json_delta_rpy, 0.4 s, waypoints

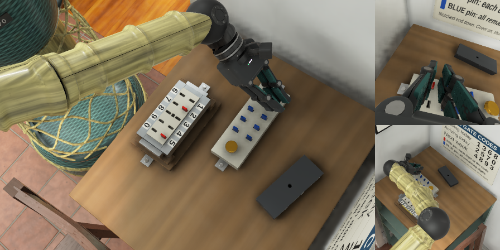R 741 363 67, 72 18 -67, 24 -97 0, 14. Camera 954 64 858, -34 14 -93, 62 78 -11

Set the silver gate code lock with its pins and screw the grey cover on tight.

{"arm": {"position": {"x": -0.4, "y": 0.2, "z": -8.5}, "rotation": {"roll": -0.1, "pitch": -0.3, "yaw": 0.1}}}
